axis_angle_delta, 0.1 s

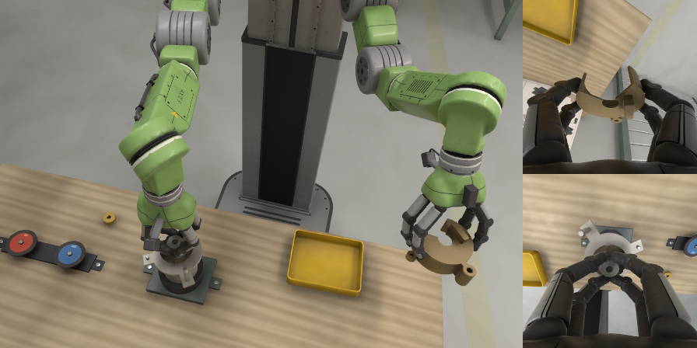R 577 -82 145, 0 -1 -100, 13 -99 1, 5, tips 19 -11 147, 18 10 147, -18 7 146, -18 -7 147. L 483 377 197, 34 15 -93, -43 90 -1, 80, tips 19 49 146, 18 -47 147, -18 -47 147, -18 49 147. Base. Camera 941 148 859, -61 -13 -78, -25 97 3

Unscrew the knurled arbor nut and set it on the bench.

right position: 0.0 0.1 0.0; rotation: 0.00 0.00 1.00 21.0; gripper: 0.0; thumb: 0.0 0.2 -0.1; index: 0.0 -0.6 -0.2; middle: 0.0 -0.3 -0.1; ring: 0.0 0.5 -0.2
left position: 0.0 0.0 0.0; rotation: 0.93 -0.37 -0.08 0.1; gripper: 6.5; thumb: -0.1 -3.1 -0.5; index: 0.4 5.1 -1.4; middle: 0.4 5.1 -1.4; ring: 0.4 -5.4 -1.5
base: 0.0 0.0 0.0
